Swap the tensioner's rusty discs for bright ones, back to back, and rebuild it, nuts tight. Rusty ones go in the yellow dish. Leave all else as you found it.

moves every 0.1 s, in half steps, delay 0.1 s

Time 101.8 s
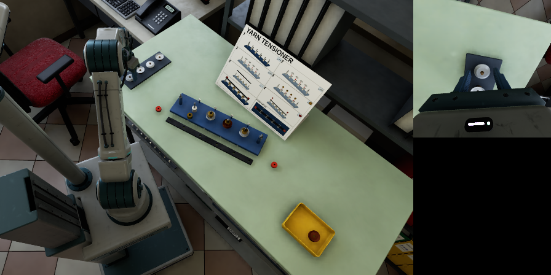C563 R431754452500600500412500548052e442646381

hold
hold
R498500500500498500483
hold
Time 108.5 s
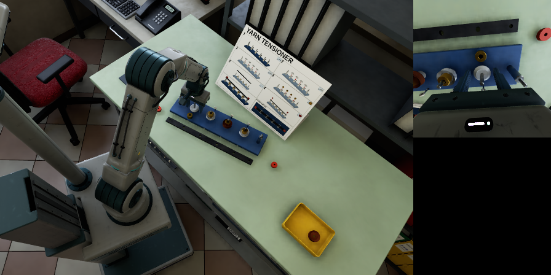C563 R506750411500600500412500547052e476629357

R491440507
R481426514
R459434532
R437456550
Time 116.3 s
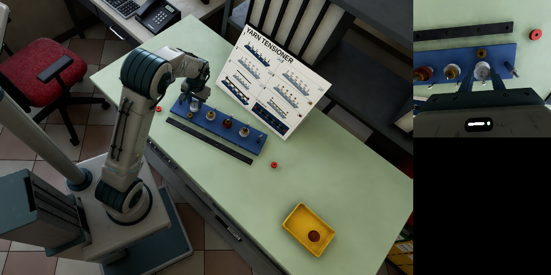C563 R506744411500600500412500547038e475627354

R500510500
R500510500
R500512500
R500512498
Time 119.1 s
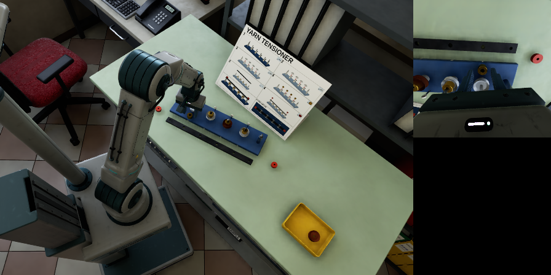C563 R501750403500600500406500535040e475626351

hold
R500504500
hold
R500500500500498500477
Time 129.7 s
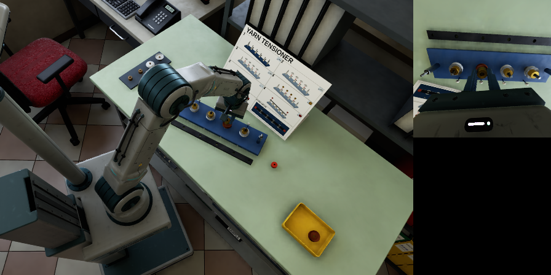C563 R538737386500600500406500535023e486625340

R492556481
R497540494
R500530500
R500530500
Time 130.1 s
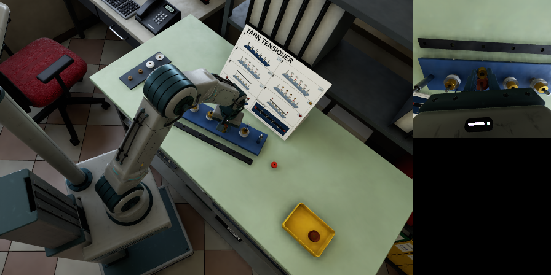C563 R537747383499600500406499535023e489627342

R500528500
R498522500500500498517
R500514500
hold
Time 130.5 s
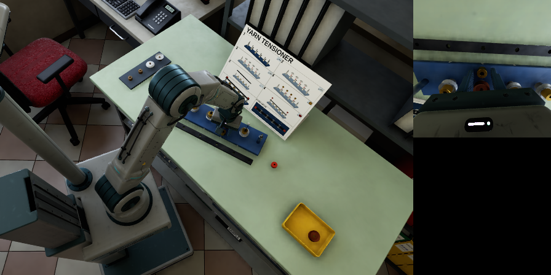C563 R536752383500600500406500535040e491629344

hold
hold
hold
R500486500
R502472502500502500512
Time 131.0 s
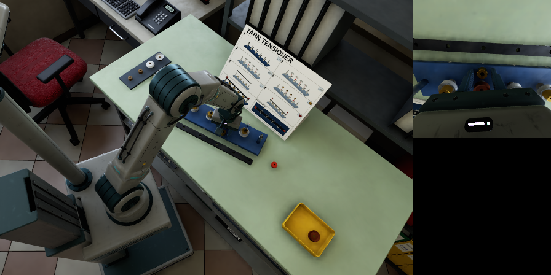C563 R537752383500600500406500535040e491629344

R508454519500510500500
R517448536500516502500
R520468540500518502500
R519496534500516500500
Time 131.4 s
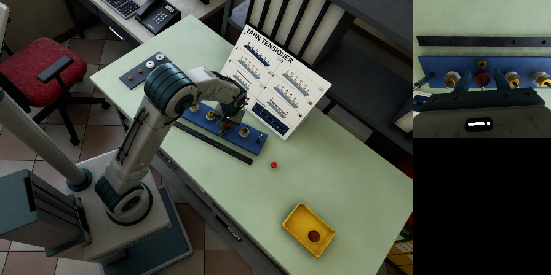C563 R539742388500600500409500542052e489628344

R512512521
R503512508
R500508500
hold
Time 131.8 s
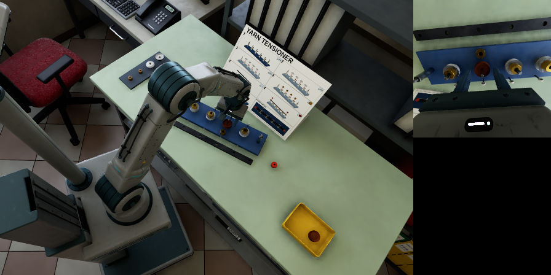C563 R541744392500600500412500547052e491630347

hold
hold
R500510500
R500522500e503508514
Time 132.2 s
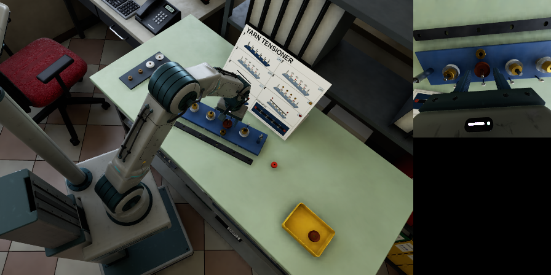C563 R541745392500600500412500547052e491630347

R500528500
R500526500
R500516498
hold
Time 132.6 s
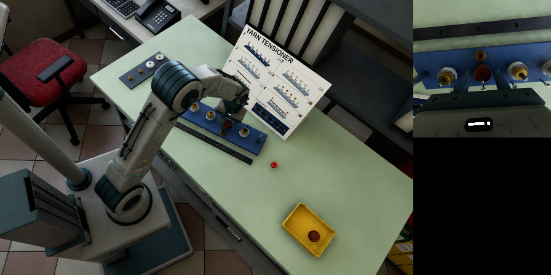C563 R541750392500600500412500547052e492633350

hold
R500498500500500500484
hold
hold
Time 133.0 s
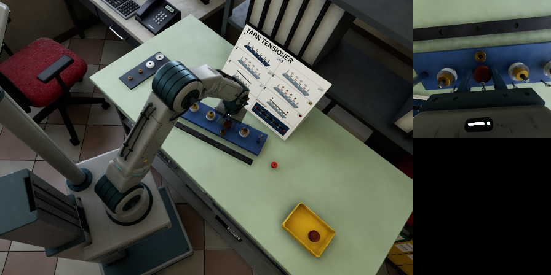C563 R541750392500600500412500547040e492632350

R500500500
hold
R500500500500500500495
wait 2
R500488500
R500470500
R500446500
R502430498
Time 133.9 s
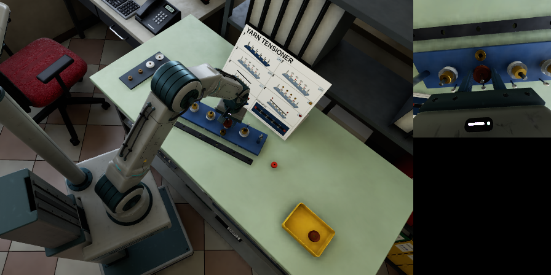C563 R541746392500600500412500547039e490630347

R509432487500502500500
R519450470500506500500
R535478447500506500500
R549498426500506500500
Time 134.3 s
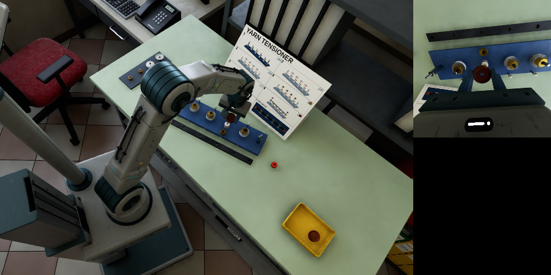C563 R544734388500600500413500549039e488626341

R558508413500506500500
R561508409500508500500
R559510409500508500500
R559510409500506500500
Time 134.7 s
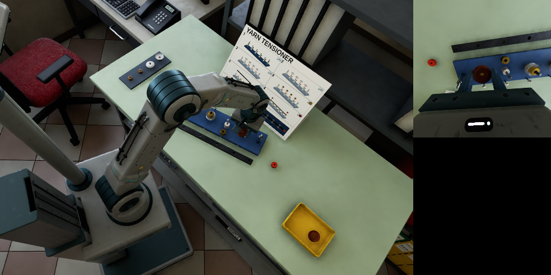C563 R556735369500600500416500554039e493626335

R559510409498506500500
R559508409498506500500
R559508409500506500500
R559510409500508498500
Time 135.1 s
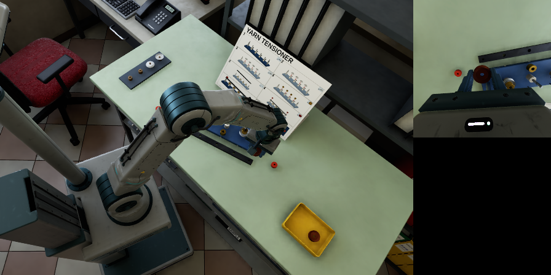C563 R568737350500600500418500557039e501629328

R559510409500508498500
R560508411500506500500
R559510409500506500500
R559510409500506500500
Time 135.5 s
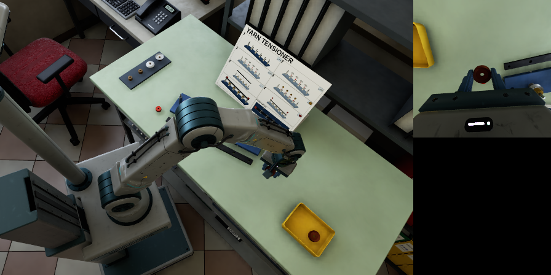C563 R581739331500600500421500561039e509634321

R558508411500508498500
R558508411500508500500e543536470
R559510409498506500500
R558510411498506500500
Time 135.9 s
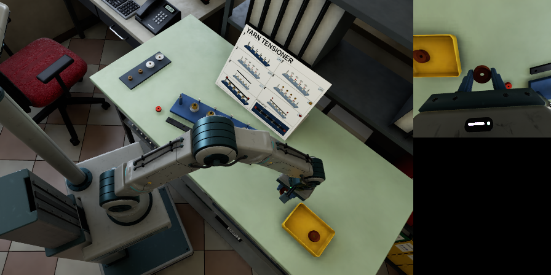C563 R593741311499600500424499565039e518641314

R556510413500506498500
R552514418500506498500
R538526441500506500500
R521536468
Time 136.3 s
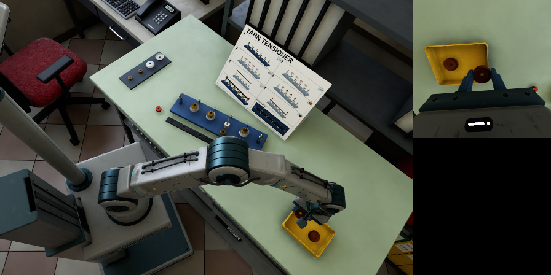C563 R605744293500600500427500569039e527651306

R509530489500502498500
R502514496
R500502500
hold
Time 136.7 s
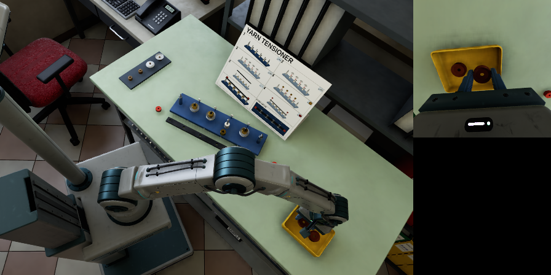C563 R607749291500600500428500570039e528653305

hold
hold
R500514500
R500530500
R500538500
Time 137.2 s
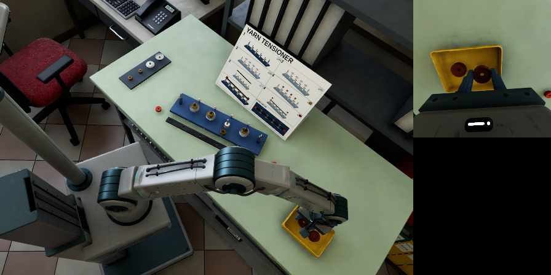C563 R607751291500600500428500570039e529655305

R500534500500500500510
R500520500
hold
hold
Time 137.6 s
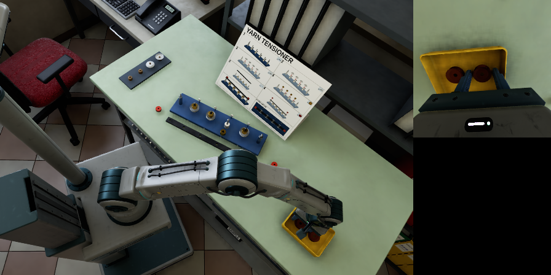C563 R607757291500600500428500570049e530657305

hold
hold
R500470500
R498440504500500500503
R487432515
